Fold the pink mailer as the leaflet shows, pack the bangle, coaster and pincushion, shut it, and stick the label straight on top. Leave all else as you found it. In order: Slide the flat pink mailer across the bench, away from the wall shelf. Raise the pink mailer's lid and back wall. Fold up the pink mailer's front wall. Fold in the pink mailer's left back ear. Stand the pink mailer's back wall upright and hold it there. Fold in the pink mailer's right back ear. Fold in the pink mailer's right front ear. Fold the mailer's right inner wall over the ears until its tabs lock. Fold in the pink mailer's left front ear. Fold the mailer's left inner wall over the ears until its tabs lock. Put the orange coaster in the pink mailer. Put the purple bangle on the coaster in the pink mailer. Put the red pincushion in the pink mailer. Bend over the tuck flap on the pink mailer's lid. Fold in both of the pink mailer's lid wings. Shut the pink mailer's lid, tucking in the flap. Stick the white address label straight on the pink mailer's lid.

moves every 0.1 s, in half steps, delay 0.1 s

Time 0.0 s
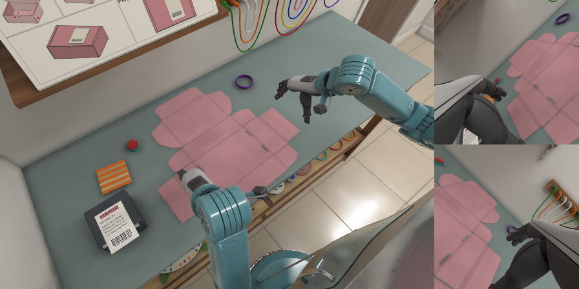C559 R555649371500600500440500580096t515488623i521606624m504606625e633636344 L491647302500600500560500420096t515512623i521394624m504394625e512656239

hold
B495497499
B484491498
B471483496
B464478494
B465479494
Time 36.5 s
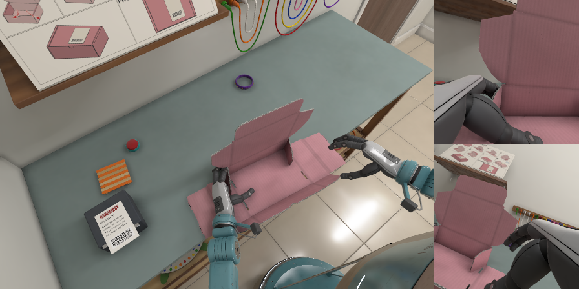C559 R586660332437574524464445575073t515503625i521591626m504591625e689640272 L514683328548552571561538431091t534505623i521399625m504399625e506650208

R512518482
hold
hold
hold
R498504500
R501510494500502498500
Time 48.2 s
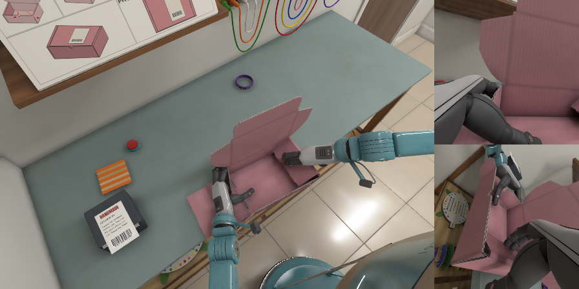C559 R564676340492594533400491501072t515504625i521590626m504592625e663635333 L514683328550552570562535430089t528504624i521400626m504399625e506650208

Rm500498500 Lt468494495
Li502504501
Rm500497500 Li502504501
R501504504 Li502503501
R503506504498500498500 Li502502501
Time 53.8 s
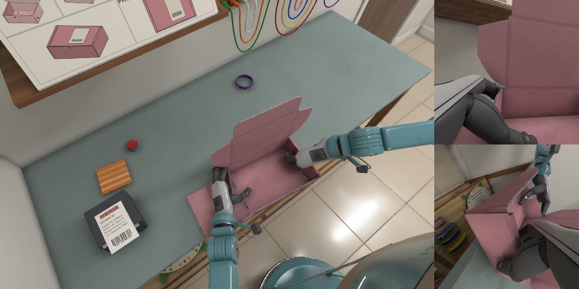C559 R562680348483579559408510461004t515540623i520559623m504560625e661630338 L513682328545555570558541430086t528500624i521399625m504399625e506650208

R503526506513490518500t503516494m500495498 Li501508502
R503526506510490517500t503515494
R503522506i500495499
R501518504500498502500
hold
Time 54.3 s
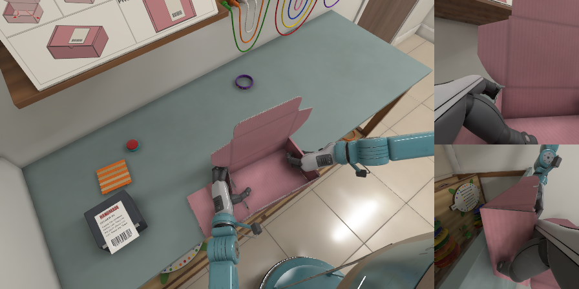C559 R562682349467569564411500454004t514540623i520559623m504559625e668631334 L513682328545555570558541430086t528499624i521399625m504399625e506650208

hold
R503524506t505515494m501496498
R503528506
R503528506t504515495m501495498
hold
hold
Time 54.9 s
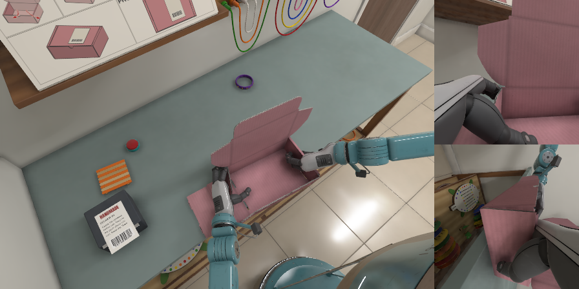C559 R562682349467570563411499454004t513540623i521559624m504559624e668631334 L513682328545555570558541430086t528499624i521399625m504399625e506650208

hold
R505532505504498501500
R505534505506498501500
R505536505
hold
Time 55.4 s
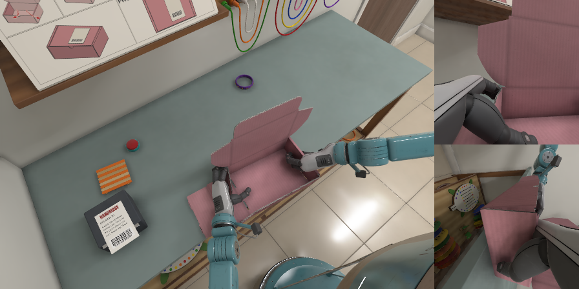C559 R562683349467570564411499455004t513539623i520558624m505559624e668632333 L513682328545555570558541430086t528499624i521399625m504399625e506650208

hold
hold
hold
Li501509502
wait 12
Li501508502
hold
hold
hold
hold
hold
hold
hold
hold
Li501509502
hold
hold
hold
hold
hold
hold
hold
hold
Li502510502
hold
Li502510502
hold
Li501509502
hold
Li501510502
Li502510503
hold
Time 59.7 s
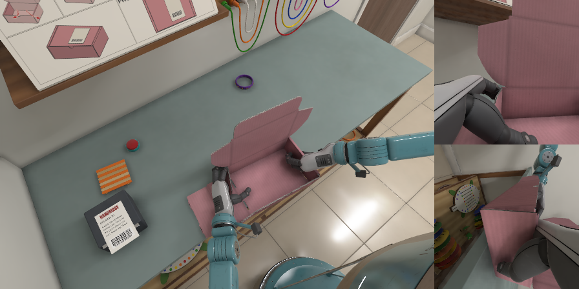C559 R562683348467571563411499454004t512539623i520558624m505559624e668631334 L513682328545555570558541430085t528500624i521400626m504399625e506650208

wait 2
Li502513503
hold
R505530507
R503522506
R501514508
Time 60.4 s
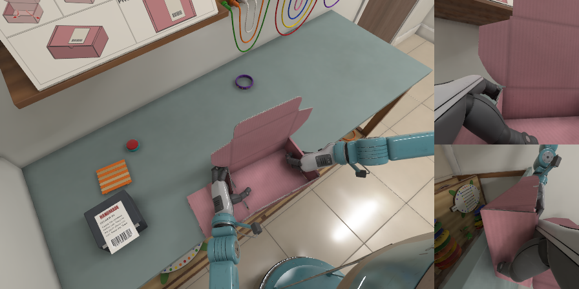C559 R562683348467571563411500454004t512539623i520558624m505559624e668631334 L513682328545555571559541431087t528501624i521399626m504399625e507651208

R497510510507494503500
R494510515507490503500
R491510520505488503500
R487510522505488503500t502515494 Li501511502
R485512524503488504500
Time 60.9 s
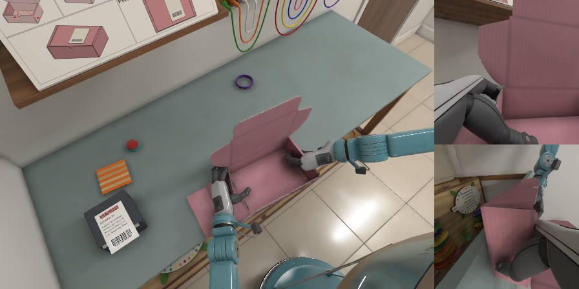C559 R561682350464570562413500450004t515539624i521558624m505558624e667630336 L513682328545555571559542431087t528501624i521399626m504399625e507651208

R483514525503488504500t500516494 Li502511502
R485514524503488504500m500497499 Lt463499496
R487518522502490502500t502516494
R491524520
R494528515 Li504512503
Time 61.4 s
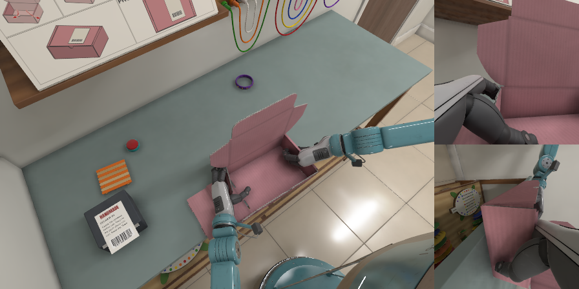C559 R559682352460570560417500444005t516537624i521557623m505557624e665626340 L513682328544554572560542432084t529498625i520399625m504399625e508651208

R496534515503496504500
R498536514
R498536514 Li504513503
R498538516
Li505514503
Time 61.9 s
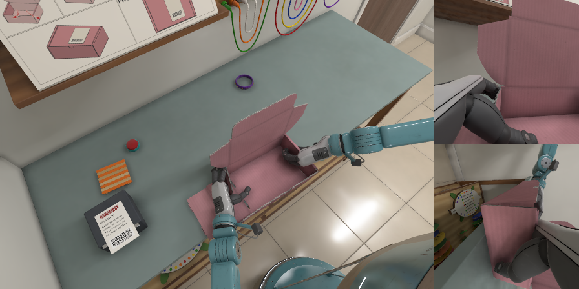C559 R558683352460570559417499444005t515536624i521556623m505556624e665625340 L513682328544554572560542432085t529498625i520398625m504399625e508651208

hold
hold
hold
R498538516 L510544503
R498540516 Li504514503
R498542516
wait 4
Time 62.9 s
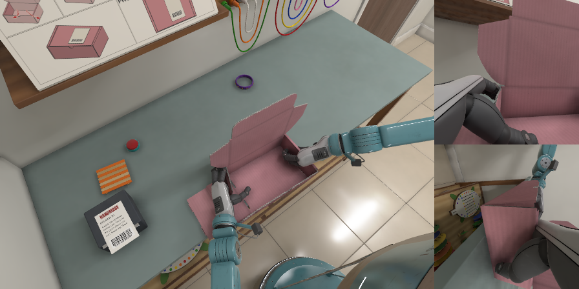C559 R558683352460571558417499444005t514536624i520556623m505556624e664625341 L513683328544554572560542432084t529498625i521398625m504399625e508651208

hold
hold
Li505514503
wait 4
Li504515504
hold
hold
Li504518504
R498540516t503519493i500497499m500498499 Li504518504
R498532514507498503500t503521492i500496498 Li504518504
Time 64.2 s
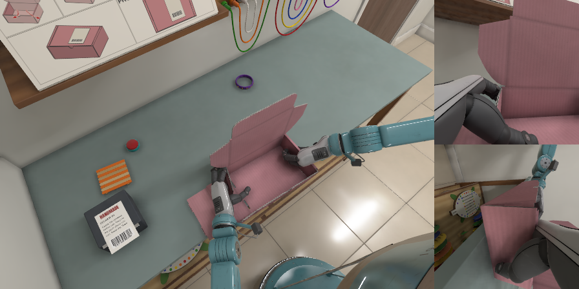C559 R558683352460571558417499444005t514536624i520556623m505556624e664625341 L512682328544553572561542432086t529499625i521397625m504399625e508651208

R497522510507502503500 Li504518503
R497510507507504503500
R494500501508504501500m500497499 Lt463499496i503518503
R494496499510504497500
R492494499511500492500t502518493 Li503514503
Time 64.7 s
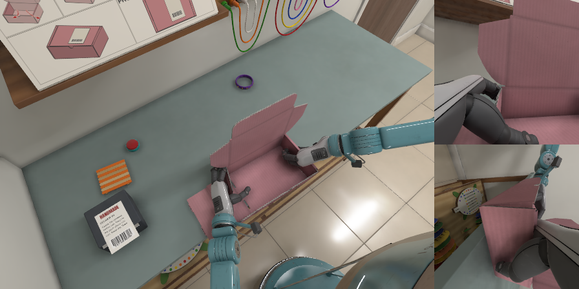C559 R559683352465571561415503448004t515538624i521558623m505558624e664627340 L512683328544554572561541432085t529500624i522401626m504399625e508651208

R492494499512498488500m500495498 Lt463499497
R492496499510498488500 Li503514503
R494500499507500493500 Li503515503
R494506501
R496510501
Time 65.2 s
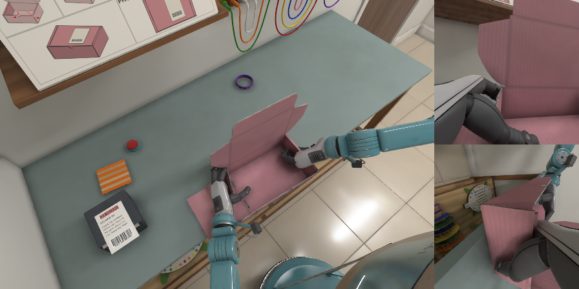C559 R559682352472569567415515449004t517538624i521558623m505557624e661628340 L512682328544554572560542432085t530500625i522399626m504399625e508651208

R496514503 Li502514502
R496518503
R498520502
R498520502
Lt462500496i502512502
